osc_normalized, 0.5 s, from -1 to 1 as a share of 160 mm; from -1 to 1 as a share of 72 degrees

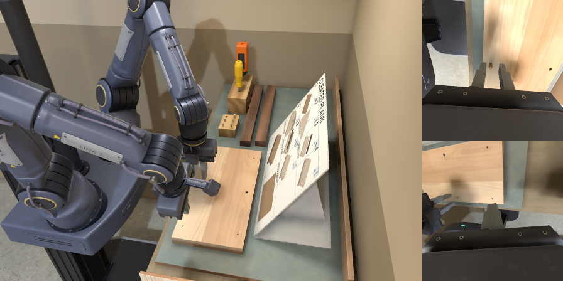R 394 -187 166, 0 32 -95, 0 -95 -32, 0. L 367 18 77, 0 1 -100, 100 1 0, 24. Base. Camera 617 -713 798, -21 76 -61, 97 23 -6

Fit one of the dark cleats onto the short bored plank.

[0.001, 0.002, 0.000, 0.000, 0.000, 0.000, 0.98, 0.326, 0.618, 0.194, 0.000, 0.000, 0.000, 0.25, 0.000, 0.000, 0.000]
